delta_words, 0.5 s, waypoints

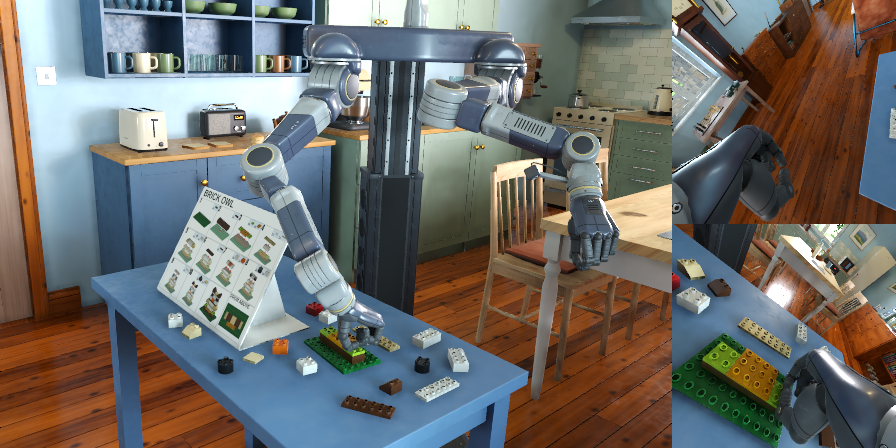R 65 616 1157, 1 100 0, 83 -1 55, 0, tips 17 42 101, 20 54 102, 7 43 66, -10 40 59, -21 40 53. L 479 399 1105, 0 100 0, 1 0 100, 0, tips 17 -38 106, 18 -57 108, 6 -43 74, -10 -41 66, -21 -39 59. Base. Camera 641, 1 28 96, 100 -3 0

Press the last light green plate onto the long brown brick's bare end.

R left 3 up 8 near 2 tipleft 1t502512496i502488497m500501498r499501498l500501499 L left 1 down 2 near 4 tipaway 0t500500501i500500500m500500500r500500499l500500499 B500500500
